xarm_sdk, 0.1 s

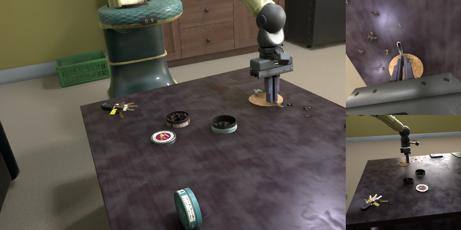R 655 293 21, 7 0 -100, 8 -100 0, 6. Camera 1437 -160 419, -88 17 -44, 24 96 -11
arm.set_servo_cartesian([654.9, 292.9, 20.9, 180.0, -3.8, 4.7])
arm.set_gripper_position(48)

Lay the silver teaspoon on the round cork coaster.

arm.set_servo_cartesian([654.9, 292.7, 19.4, 180.0, -3.8, 4.7])
arm.set_gripper_position(187)
